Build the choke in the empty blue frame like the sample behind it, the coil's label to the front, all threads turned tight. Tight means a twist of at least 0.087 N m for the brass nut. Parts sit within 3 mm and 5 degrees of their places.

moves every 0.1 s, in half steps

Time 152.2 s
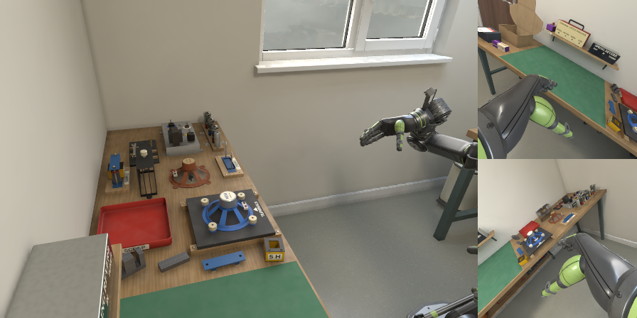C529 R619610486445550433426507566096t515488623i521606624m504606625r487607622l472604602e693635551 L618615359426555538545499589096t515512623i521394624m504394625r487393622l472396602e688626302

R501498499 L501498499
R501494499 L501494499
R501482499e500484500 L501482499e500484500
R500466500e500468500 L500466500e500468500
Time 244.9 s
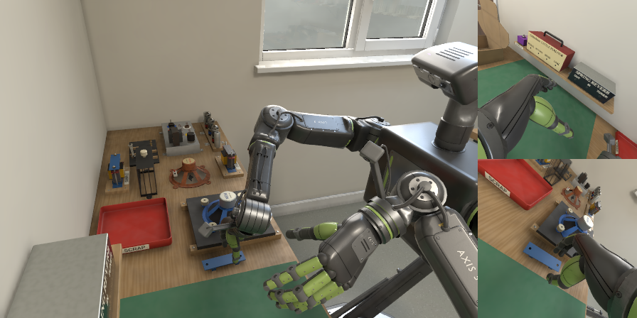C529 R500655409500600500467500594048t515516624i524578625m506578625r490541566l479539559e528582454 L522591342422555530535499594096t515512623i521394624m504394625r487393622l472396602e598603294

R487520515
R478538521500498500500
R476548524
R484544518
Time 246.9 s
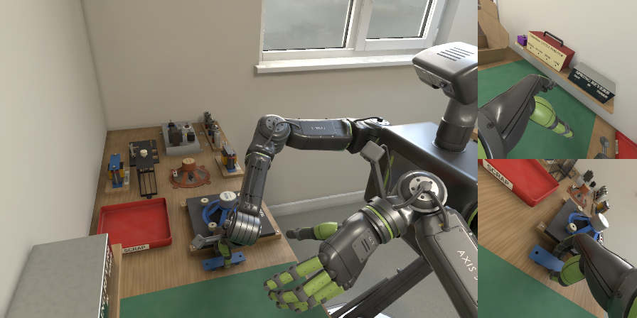C529 R495666413500600501466499594029t515524624i524569626m506568624r490541561l479540555e527590455 L522591342422555530535499594096t515512623i521394624m504394625r487393622l472396602e598603294

Rl500500498
R502502504r500501497l500500498
R502494504
R502480504r500501498l500501498e501482501
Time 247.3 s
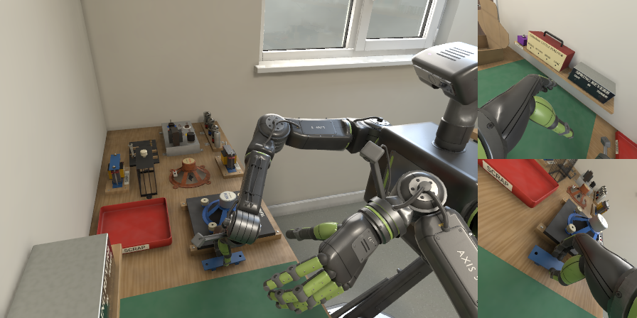C529 R495665413500600500466500594020t515530623i523564625m506567624r490541558l479541553e527589456 L522591342422555530535499594096t515512623i521394624m504394625r487393622l472396602e598603294

R504460504496500507500t501516496r500501498
R504438501492500515500t502515495
R507438504486500528500
R509448505482500538500t502517495i499493498m499491497r500501500
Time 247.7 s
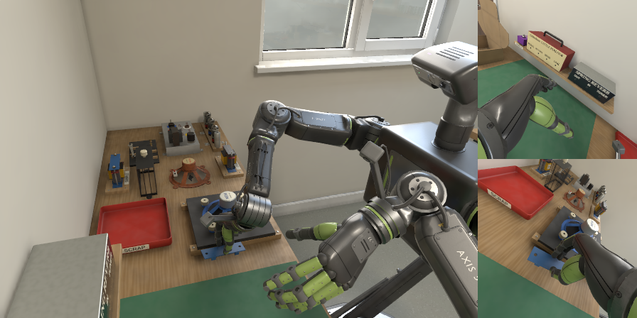C529 R495654414484599493465502594020t514531623i523564625m507568625r490542556l478541551e527581461 L522591342422555530535499594096t515512623i521394624m504394625r487393622l472396602e598602294

R509458505481500539500
R507468504482500535500e495518544
R506478500486498525500e489558542
R502484504491500516500e490572532
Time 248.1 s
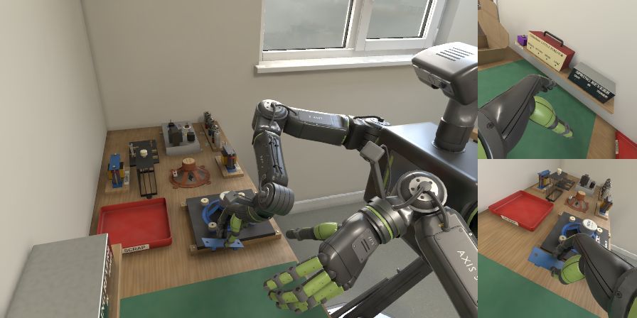C529 R495648413463591481464505593019t514531624i523564625m506568625r490543556l478541551e526584470 L522591342422555530535499594096t515512623i521394624m504394625r487393622l472396602e598603294

Re495546514
R502494504
R501496501499500501500
hold
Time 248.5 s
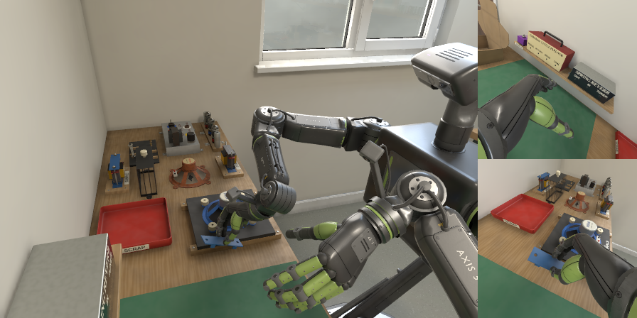C529 R495647414461590480464505593019t514531624i523564625m506568625r490543556l478541551e526589473 L522591342422555530535499594096t515512623i521394624m504394625r487393622l472396602e598603294

hold
R502486504503498500500
R501470511507492498500
R500452533511484494500
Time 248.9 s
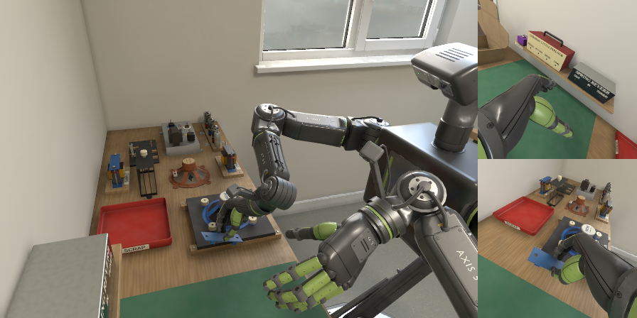C529 R495643415463591482461502592019t514531624i523564625m506568625r490543556l478541551e526588473 L522591342422555530535499594096t515512623i521394624m504394625r487393622l472396602e598603294

R499442558515476492500
R496442585521470492500
R495450604524468492500e530464600
R496458612522468493500e542470611
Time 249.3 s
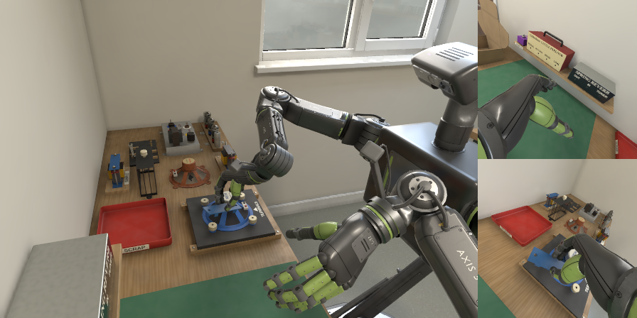C529 R494633432471595488444493582019t514531624i523564625m506568625r490543556l478541551e530580491 L522591342422555530535499594096t515512623i521394624m504394625r487393622l472396602e598603294

R497466613520470496500e551486611
R497472616520470499500e562498613
R497476616521470500500e572504611
R498480615521472500500
